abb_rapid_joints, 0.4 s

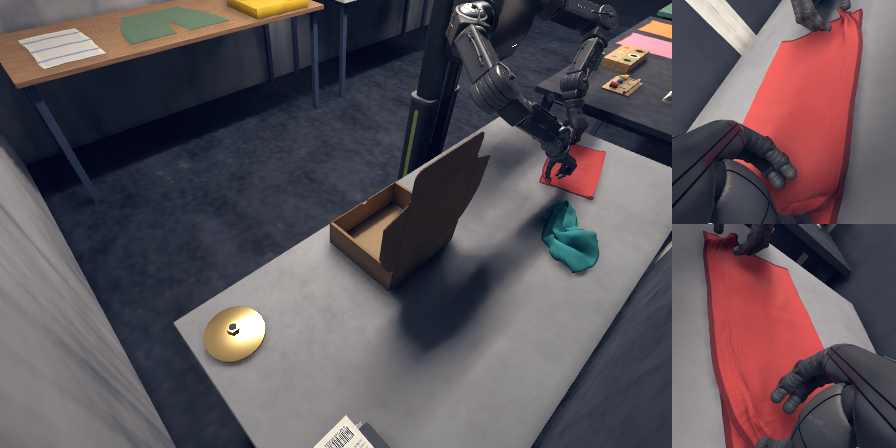R joints 79 44 -117 103 62 -22 14, 466 -103 27, 0 0 -100, 50 87 0, 28, tips 13 19 104, 20 60 105, 5 60 105, -8 34 55, -18 34 48. L joints 67 57 -111 125 16 -47 70, 398 142 26, 0 0 -100, -86 50 0, 29, tips 13 -18 104, 20 -60 105, 5 -60 105, -8 -34 55, -18 -34 48. Torso joints 760. Base. Camera 694 -1319 796, -51 48 -71, 68 74 1
T_ROB_R: MoveAbsJ [79.4,44.1,-117.4,103.4,62.3,-22.0,13.9], vmax, fine, tool0;
T_ROB_R: g_MoveTo 28.4;
T_ROB_R: Set_thumb [12.7,18.8,104.1];
T_ROB_R: Set_index [20.1,59.8,105.4];
T_ROB_R: Set_middle [4.8,59.8,105.1];
T_ROB_R: Set_ring [-8.3,34.0,55.2];
T_ROB_R: Set_little [-18.5,33.6,48.3];
T_ROB_L: MoveAbsJ [67.0,56.6,-111.0,124.6,16.0,-46.7,69.8], vmax, fine, tool0;
T_ROB_L: g_MoveTo 28.8;
T_ROB_L: Set_thumb [12.6,-18.3,104.4];
T_ROB_L: Set_index [19.7,-59.7,105.5];
T_ROB_L: Set_middle [5.5,-59.6,105.1];
T_ROB_L: Set_ring [-8.0,-34.1,55.3];
T_ROB_L: Set_little [-18.3,-33.6,48.4];
Set_torso [760.0];
Set_base [0.0,0.0,0.0];

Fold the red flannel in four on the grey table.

T_ROB_R: MoveAbsJ [93.0,49.0,-119.1,111.1,77.0,-27.3,6.6], vmax, fine, tool0;
T_ROB_R: g_MoveTo 37.7;
T_ROB_R: Set_thumb [12.6,13.6,104.1];
T_ROB_R: Set_index [20.2,65.1,105.4];
T_ROB_R: Set_middle [4.9,65.3,105.1];
T_ROB_R: Set_ring [-8.4,34.3,55.5];
T_ROB_R: Set_little [-18.3,33.6,48.8];
T_ROB_L: MoveAbsJ [81.1,64.3,-111.5,135.1,31.5,-50.0,62.1], vmax, fine, tool0;
T_ROB_L: g_MoveTo 37.3;
T_ROB_L: Set_thumb [12.6,-13.7,104.3];
T_ROB_L: Set_index [19.8,-65.1,105.4];
T_ROB_L: Set_middle [5.5,-65.1,105.2];
T_ROB_L: Set_ring [-8.0,-34.1,55.4];
T_ROB_L: Set_little [-17.3,-32.6,50.1];
Set_base [0.0,-0.2,0.0];
